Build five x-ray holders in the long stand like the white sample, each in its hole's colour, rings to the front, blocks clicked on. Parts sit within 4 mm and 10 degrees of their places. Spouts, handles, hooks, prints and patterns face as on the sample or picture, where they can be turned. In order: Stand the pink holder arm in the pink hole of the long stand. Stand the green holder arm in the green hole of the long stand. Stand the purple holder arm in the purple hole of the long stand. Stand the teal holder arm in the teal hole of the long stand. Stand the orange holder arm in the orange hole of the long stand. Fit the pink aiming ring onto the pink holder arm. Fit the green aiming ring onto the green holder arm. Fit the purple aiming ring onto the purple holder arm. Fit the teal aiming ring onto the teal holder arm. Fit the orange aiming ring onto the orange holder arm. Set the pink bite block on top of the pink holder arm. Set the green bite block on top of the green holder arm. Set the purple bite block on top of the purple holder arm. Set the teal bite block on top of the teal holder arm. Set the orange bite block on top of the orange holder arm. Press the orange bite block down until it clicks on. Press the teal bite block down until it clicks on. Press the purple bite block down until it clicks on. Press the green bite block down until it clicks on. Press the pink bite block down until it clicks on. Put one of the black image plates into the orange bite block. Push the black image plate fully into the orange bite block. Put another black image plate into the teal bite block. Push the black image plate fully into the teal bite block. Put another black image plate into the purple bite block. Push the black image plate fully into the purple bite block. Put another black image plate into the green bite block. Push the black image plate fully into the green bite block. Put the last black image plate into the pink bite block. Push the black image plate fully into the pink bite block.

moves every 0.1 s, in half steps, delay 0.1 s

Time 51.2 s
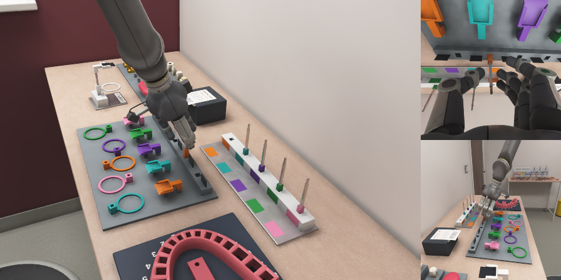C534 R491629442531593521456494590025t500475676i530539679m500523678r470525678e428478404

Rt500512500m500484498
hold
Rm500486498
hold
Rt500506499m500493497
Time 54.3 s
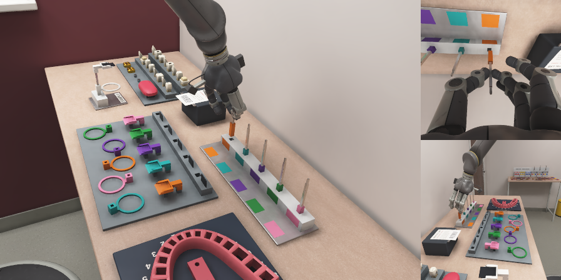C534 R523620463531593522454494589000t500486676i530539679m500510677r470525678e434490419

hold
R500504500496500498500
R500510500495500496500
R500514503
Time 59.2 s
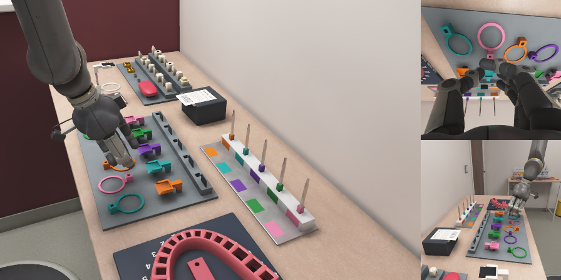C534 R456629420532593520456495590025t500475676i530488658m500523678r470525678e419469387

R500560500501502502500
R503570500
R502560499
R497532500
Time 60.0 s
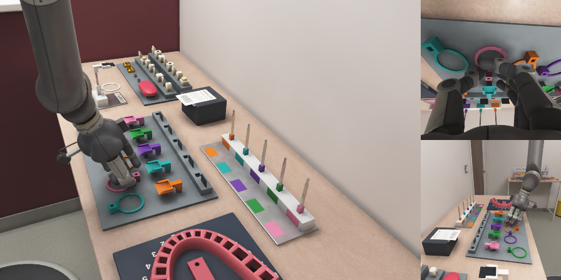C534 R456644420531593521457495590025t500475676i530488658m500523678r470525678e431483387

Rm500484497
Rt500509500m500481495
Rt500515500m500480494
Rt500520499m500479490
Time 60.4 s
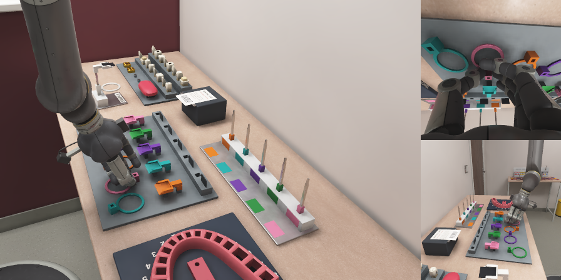C534 R456644420531593521457495590009t500478676i530488658m500510676r470525678e431483387

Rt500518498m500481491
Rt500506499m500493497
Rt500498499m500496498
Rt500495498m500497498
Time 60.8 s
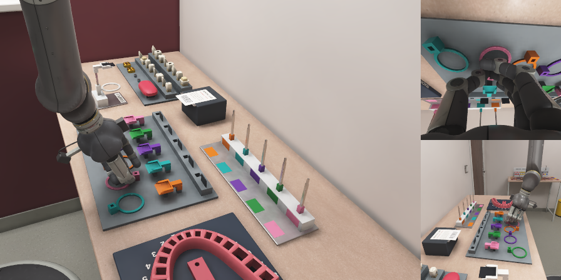C534 R456644420532593521457495590000t500487677i530488658m500505674r470525678e431483387

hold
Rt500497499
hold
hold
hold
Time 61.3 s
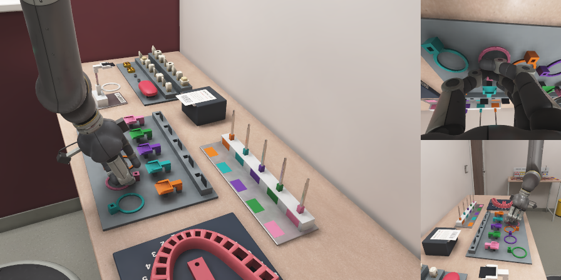C534 R456644420531593521457495590000t500481676i530488658m500503673r470525678e431483387

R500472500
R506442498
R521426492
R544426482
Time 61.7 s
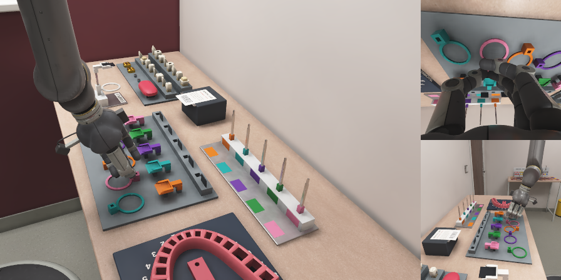C534 R457636420531593521457495590000t500481676i530488658m500503672r470525678e427477387

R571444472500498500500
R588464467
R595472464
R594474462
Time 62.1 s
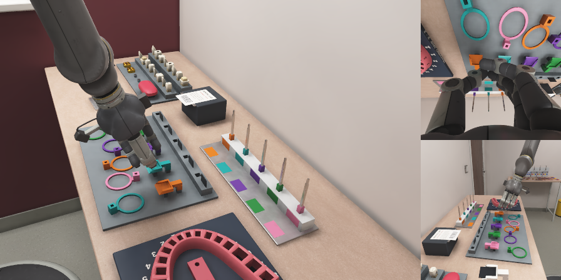C534 R470625414531593521456495590000t500481676i530488658m500503672r470525678e418469381

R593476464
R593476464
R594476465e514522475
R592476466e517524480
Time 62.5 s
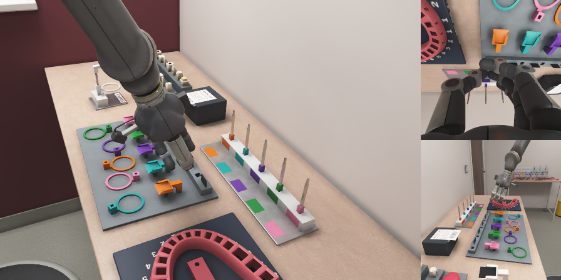C534 R494619405531593521456495590000t500481676i530488658m500503672r470525678e419473373

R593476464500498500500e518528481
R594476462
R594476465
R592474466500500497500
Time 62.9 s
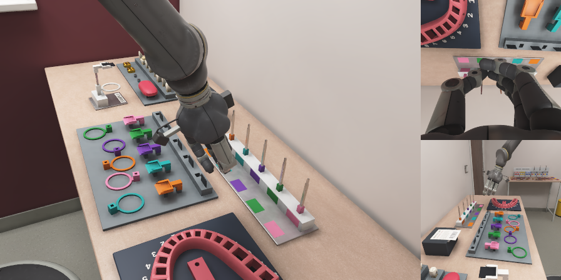C534 R515614398530593521455494589000t500481676i530488658m500503672r470525678e424479369

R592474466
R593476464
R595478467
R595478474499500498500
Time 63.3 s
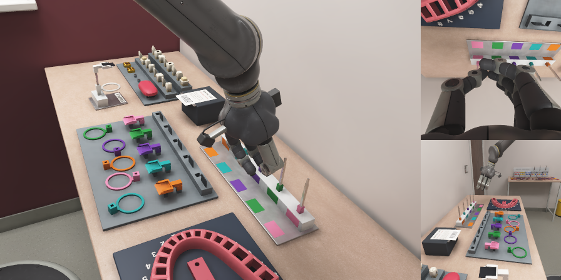C534 R535608390531593522455494589000t500481676i530488658m500503672r470525678e430489366

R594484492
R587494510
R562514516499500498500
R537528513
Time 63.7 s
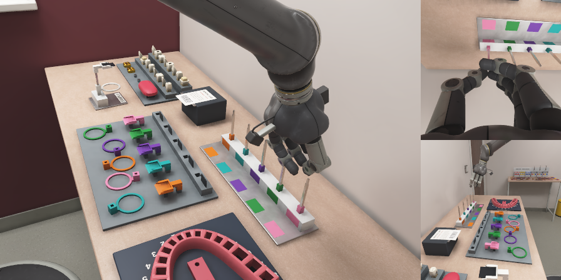C534 R554606390530593521454494589000t500481676i530488658m500503672r470525678e440505371

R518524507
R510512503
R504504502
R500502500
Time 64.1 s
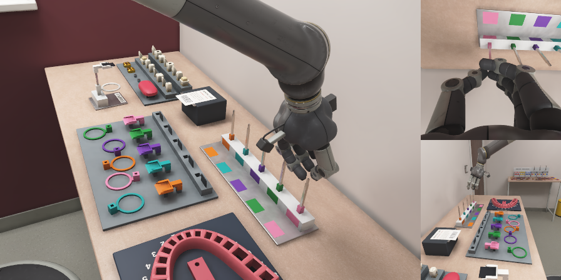C534 R558611391531593521454495589000t500481676i530488658m500503672r470525678e444513374

R500500500
hold
Rt500494500m500514506r500490500
Rm500519506r500478492
Rm500518505r500478491
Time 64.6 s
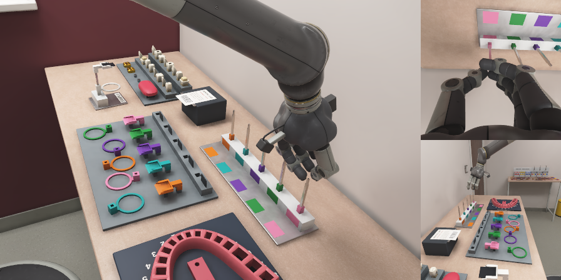C534 R558611391531593521454495589001t500480676i530488658m500504673r470524678e444513374

Rr500478490
Rr500483489
Rr500487490
Rr500491492
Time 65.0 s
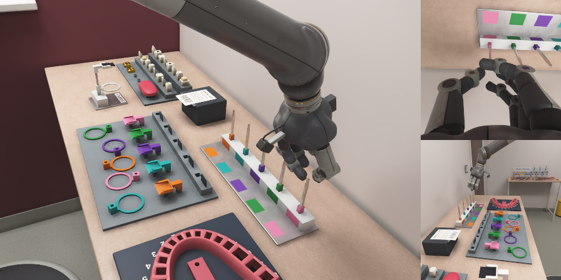C534 R558611391531593521454495589023t500475676i530488658m500522678r470497668e444513374

Rr500495494
hold
hold
R472504509500502500500
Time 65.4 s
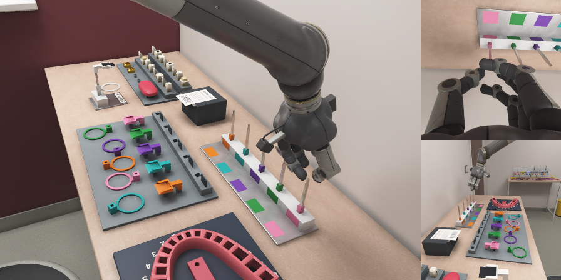C534 R558611391531593521454495589024t500475676i530488658m500522678r470488658e444513374

R439508518
R416508525500504500500
R409510528501506502500
R407516529500506503500
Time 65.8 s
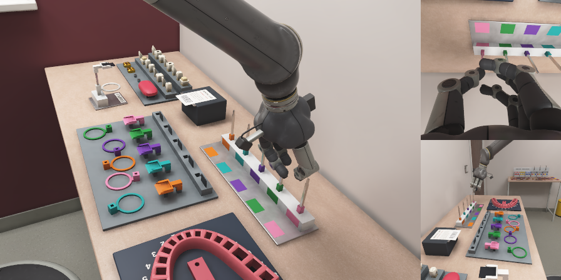C534 R547612395532593520456495590024t500475676i530488658m500522678r470488658e439501372

R405516530500504503500
R404514532500504503500
R404514532501504502500
R404514532501506502500
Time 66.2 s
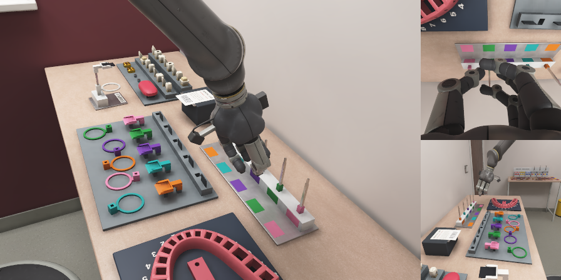C534 R526616401532593519460495592024t500475676i530488658m500522678r470488658e431487373

R405514530500506503500
R405514530500504503500
R405514530500504503500
R407514529500506503500
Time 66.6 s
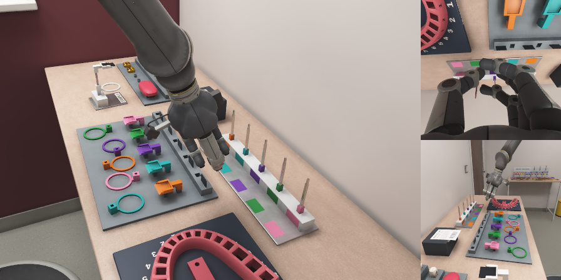C534 R505619408532593518464495593024t500475676i530488658m500522678r470488658e424477378

R407514532
R407514532500504503500
R407516529500506503500
R407520529
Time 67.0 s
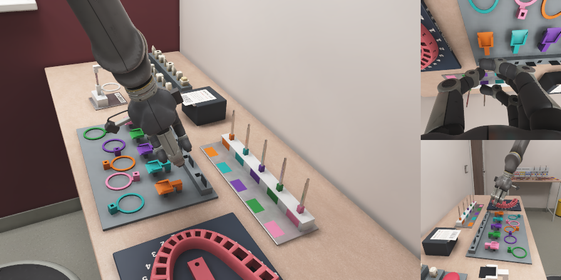C534 R484622414532593516467495594024t500475676i530488658m500522678r470488658e419469387

R410524530500504500500e495490541
R422526526
R436528518
R464518512500500503500
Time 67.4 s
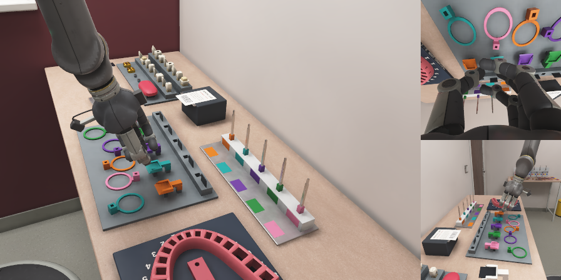C534 R465627420533593515471495595024t500475676i530488658m500522678r470488658e418467396

R488506504
hold
hold
R501532502
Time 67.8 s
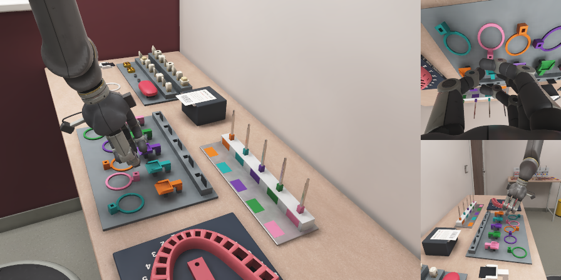C534 R460629421532594515471495595024t500475676i530488658m500522678r470488658e419468398

R501564502
R501572502
R500558500
R496532498
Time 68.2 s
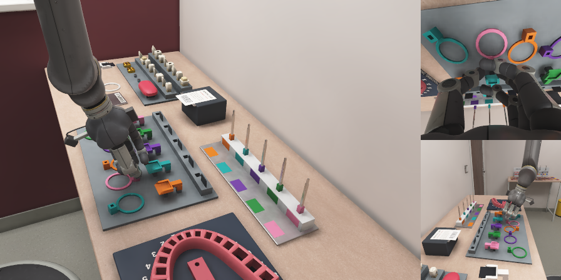C534 R460640422531594515471494595024t500475676i530488658m500522678r470488658e428477399

R499510498
hold
hold
Rt500506500m500489500
Rm500481494
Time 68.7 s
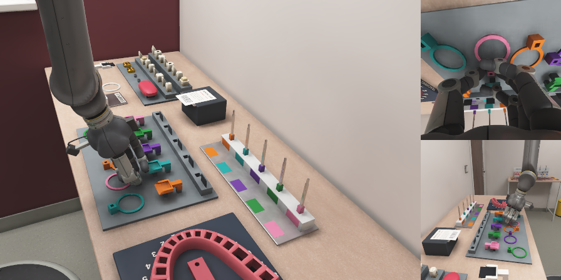C534 R460644422532594515471494595024t500475676i530488658m500522678r470488658e431481400

Rm500481494
Rt500504500m500484492
Rt500507499m500478489
Rt500511497
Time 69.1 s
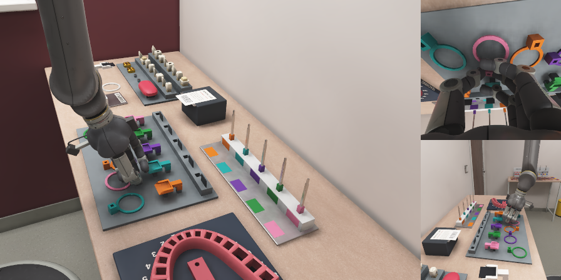C534 R460644422532594515471494595011t500477677i530488658m500512677r470488658e431481400

Rt500515496
Rt500519494
Rt500522491
Rt500524489
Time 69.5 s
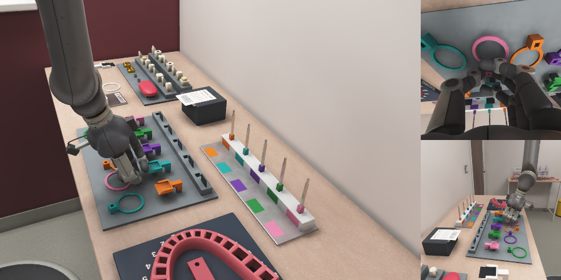C534 R460644422532594515471495595010t500478677i530488658m500511676r470488658e431481400

hold
hold
R500468500
R506436498
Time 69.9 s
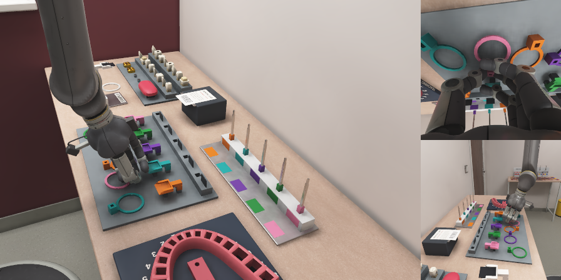C534 R460644422531594515471494595010t500482676i530488658m500515677r470488658e431481400

R529422489
R552426476500498500500
R578444467500494500500
R595462460500494500500
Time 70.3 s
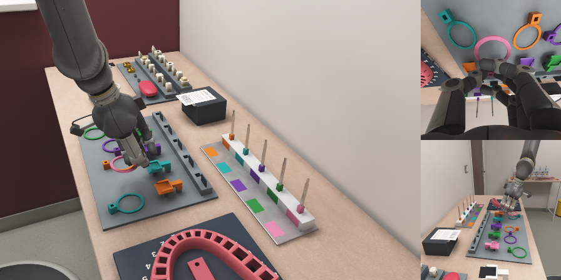C534 R468627418532594515470495595010t500482675i530488658m500515677r470488658e420469396

R601472458500494500500
R599474459500494500500
R598474457500494500500
R598472457500494500500e514528452
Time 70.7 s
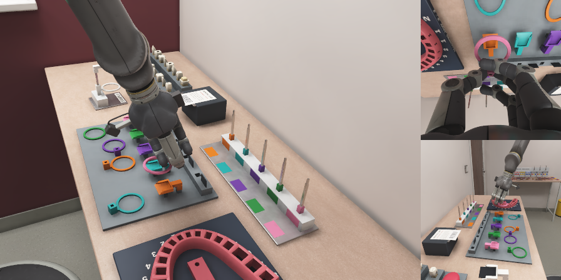C534 R490621409531594516465495594010t500482675i530488658m500515677r470488658e420471383

R599472459502494499500e517530460
R596474461502494499500e520534463
R596474458500494500500e523538468
R599472459499494498500e525542474
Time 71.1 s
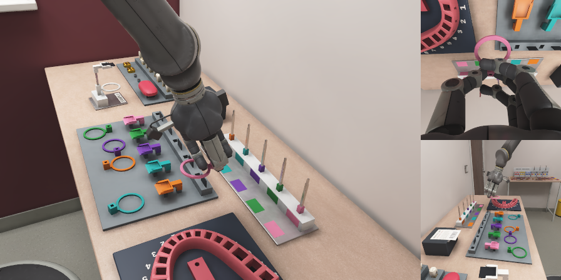C534 R512615400529594518461494592010t500482675i530488658m500515677r470488658e424477373

R599472459
R597474460500496497500
R599474462499494498500
R598476465500494500500
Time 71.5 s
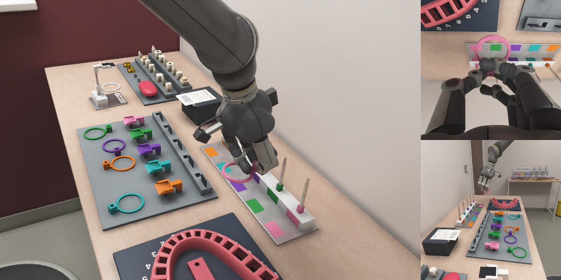C534 R533609391529594519457495590010t500482675i530488658m500515677r470488658e430488368

R594482485
R587490503500498497500
R570504513
R544522512
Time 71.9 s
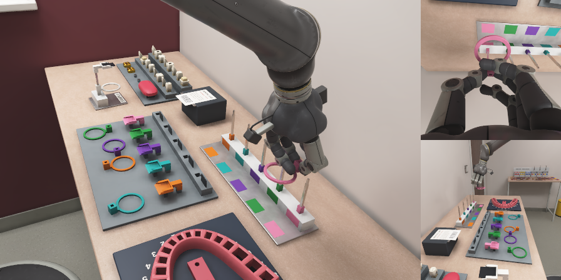C534 R553606389528594521454494589010t500482675i530488658m500515677r470488658e440504371

R524526509
R515518506
R510508503
hold
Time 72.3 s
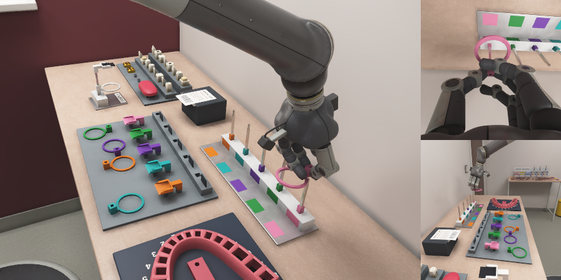C534 R558611391528594520454495589010t500482675i530488658m500515677r470488658e445514375

hold
hold
hold
hold
R499508498502496496500
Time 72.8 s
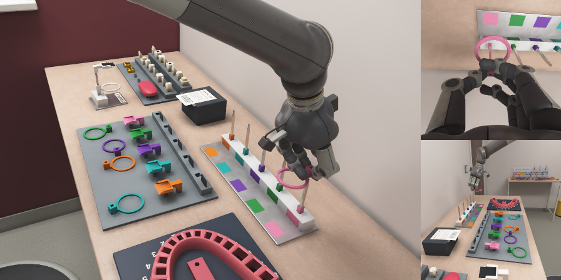C534 R558611391529594520454495589010t500482675i530488658m500515677r470488658e445515375

R497516500504494492500
R499518498504496495500
R500514500
R500516503
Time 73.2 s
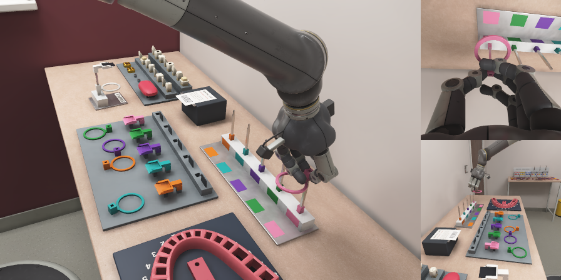C534 R558614391531592523452495587010t500482675i530488658m500515677r470488658e444515372

R500516500
R499518498
R500520500
R500522500
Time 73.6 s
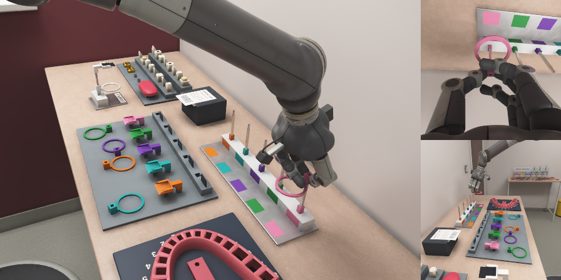C534 R558616391532592523452495587009t500482675i530488658m500515677r470488658e444517372

R498524501
R500526500
R500528500
hold
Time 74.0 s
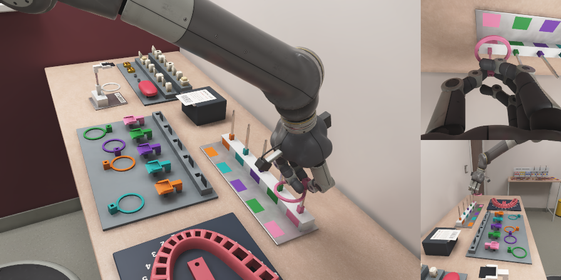C534 R558620391532592523452495587009t500482675i530488658m500515677r470488658e445520372

R497510500
hold
R500504500
hold
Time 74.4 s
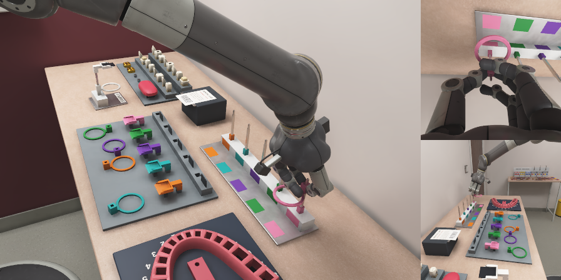C534 R558622391532592523452495587010t500482675i530488658m500515677r470488658e445521372

R500506500
R500522500
R500538500
R498550501
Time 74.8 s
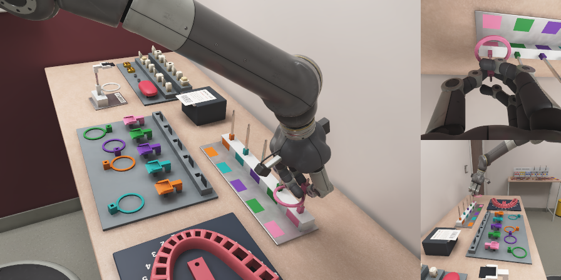C534 R558624391532592523452495587009t500482675i530488658m500515677r470488658e446522372

R497552500
R499540498
R500528500
hold
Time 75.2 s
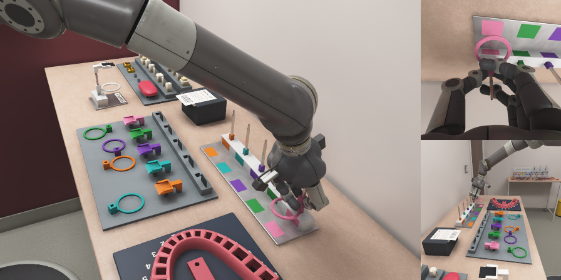C534 R558633391532592523452495587009t500482675i530488658m500515677r470488658e447528372

hold
hold
Rt500490500m500513500
Rt500485499m500511498
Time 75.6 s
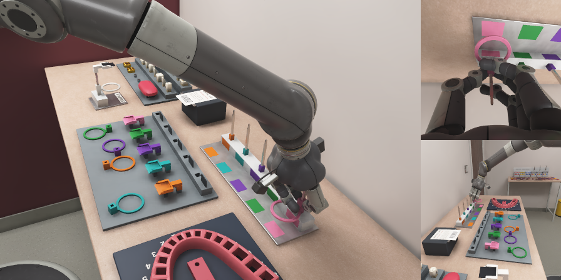C534 R558634391532592523452495587010t500482675i530488658m500515677r470488658e447529373

Rt500480499
Rt500488500m500507500
Rt500501501m500500502
Rt500508501m500498502
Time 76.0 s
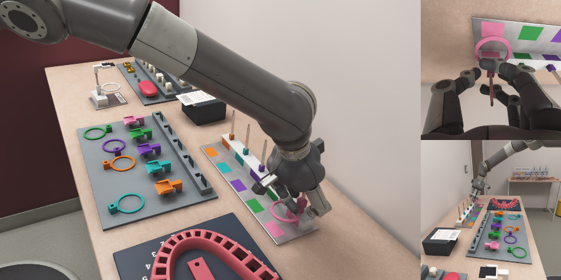C534 R558634391531592523452495587036t500467674i530488658m500526675r470488658e447529373

Rm500496502
hold
hold
Rt500502500
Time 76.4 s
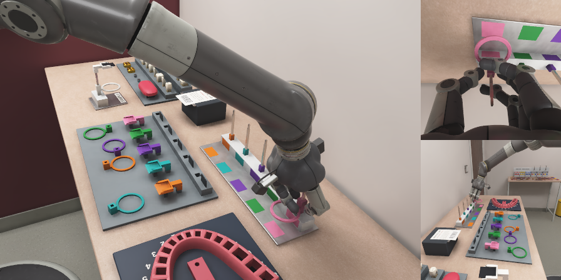C534 R558634391531592523452495587025t500474675i530488658m500523678r470488658e447529373

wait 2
Rr500512510
Rr500519512
Rr500520512
Rr500521510
Rr500520508
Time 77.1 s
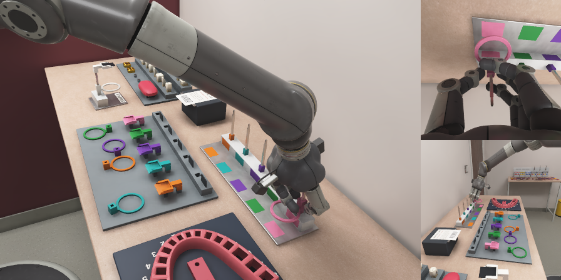C534 R558634391531592523452495587024t500476675i530488658m500523678r470503668e447529373

Rr500516507
Rr500510504
hold
hold
